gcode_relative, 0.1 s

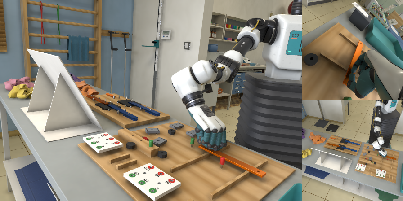R 598 -387 23, 2 2 -100, 63 78 2, 0, tips 18 36 106, 19 53 107, 6 44 71, -10 40 63, -21 39 57. Base. Camera 1232 -463 315, -96 -17 -24, -19 98 7

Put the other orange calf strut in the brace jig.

M100 (thumb) 0.0 0.9 -0.7
M100 (index) 1.0 -0.2 -0.7
M100 (middle) 0.0 0.0 -0.9
